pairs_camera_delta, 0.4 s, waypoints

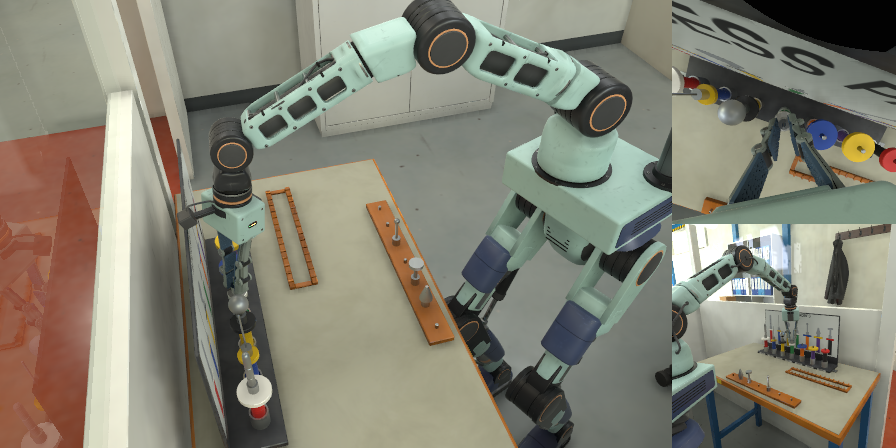R -182 102 1109, -7 80 59, -75 -44 50, 17. Base. Camera 946, -4 -74 -67

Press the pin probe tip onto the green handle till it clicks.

position x=+0 y=-3 z=-3 rotation rx=+0.0 ry=+0.2 rz=-0.8 grip=-16 | base forward=+0 left=+0 turn_left=+0.0
